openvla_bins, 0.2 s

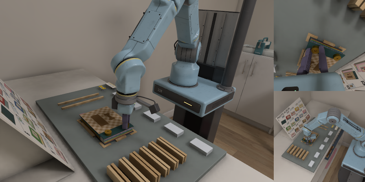R -37 109 615, -6 91 41, -18 39 -90, 21. Base. Camera 410, 6 -91 -41

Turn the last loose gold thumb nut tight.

125 127 129 122 210 165 39 128 128 128
